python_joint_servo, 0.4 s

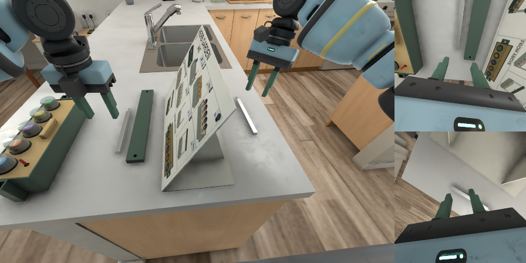R joints 117 30 -76 61 103 -108 -101, 586 -223 1065, -21 23 -95, 69 72 2, 40. L joints 124 38 -84 95 99 -100 52, 516 193 1070, 1 -1 -100, -10 -99 1, 52. Torso joints 431. Base. Head -6 47. Camera 180 -8 1341, 68 -7 -73, -10 -100 0
right.servo_j([2.039, 0.529, -1.327, 1.063, 1.802, -1.885, -1.762])
right.gripper.move(0.040)
left.servo_j([2.160, 0.671, -1.474, 1.666, 1.725, -1.748, 0.916])
left.gripper.move(0.052)
torso.move(0.431)
base.move(0.000, 0.000, 0.000)
head.move(-0.099, 0.820)

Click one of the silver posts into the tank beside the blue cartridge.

right.servo_j([2.033, 0.468, -1.410, 0.972, 1.750, -1.885, -2.121])
left.servo_j([2.158, 0.671, -1.474, 1.666, 1.725, -1.747, 0.916])
torso.move(0.432)
